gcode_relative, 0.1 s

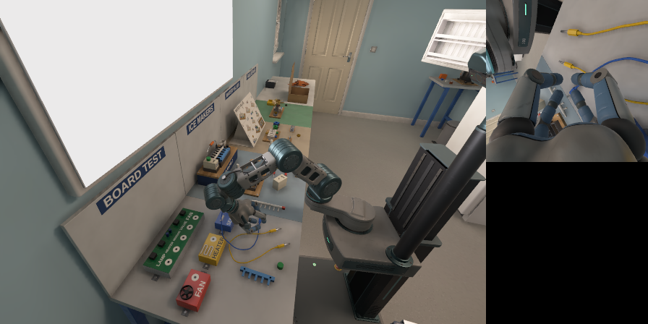R 475 75 86, -62 -29 -73, 78 -32 -54, 28, tips 0 -23 158, 24 0 158, 0 24 158, -24 0 158. Base. Camera 482 713 824, 8 -82 -57, -99 -11 2

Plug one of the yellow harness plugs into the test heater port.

G91 G1 X-5.6 Y0.6 Z-6.4 A-1.7 B0.8 C-0.4 S28.2
